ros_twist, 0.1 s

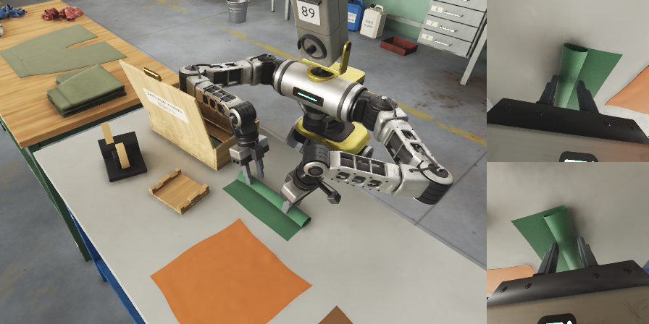R 400 23 35, 3 27 -96, -99 11 0, 37. L 419 175 37, -4 -26 -97, 99 -12 -1, 36. Base. Camera 1009 524 780, -56 -51 -66, -67 74 0

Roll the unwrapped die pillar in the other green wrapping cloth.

right_twist: {linear: {x: 0.000, y: 0.001, z: -0.027}, angular: {x: 0.00, y: 0.00, z: 0.00}}
right_gripper: {position: 0.037}
left_twist: {linear: {x: 0.001, y: -0.002, z: -0.025}, angular: {x: 0.00, y: 0.00, z: 0.00}}
left_gripper: {position: 0.036}
cmd_vel: {linear: {x: 0.000, y: 0.000}, angular: {z: 0.00}}
